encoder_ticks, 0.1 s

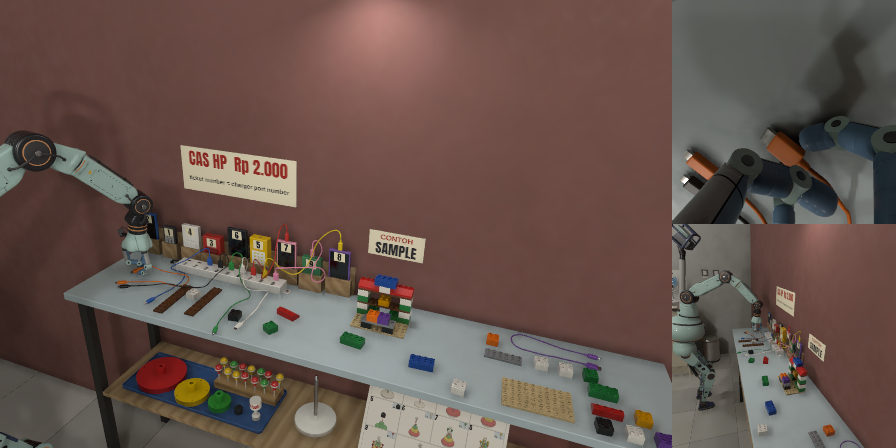R joints 32 49 80 9 52 18, 467 -289 2, -8 11 -99, 56 -82 -14, 33, tips 0 29 103, 19 11 133, -19 11 133. Torso joints 282. Base. Camera -866 -1158 829, 91 13 -39, 15 -99 4
2410,2606,2954,2150,2645,2254,33,0,29,103,19,11,133,-19,11,133,282,0,0,2048

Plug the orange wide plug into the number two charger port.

2410,2611,2953,2151,2640,2254,32,0,29,103,19,11,133,-19,11,133,282,0,0,2048
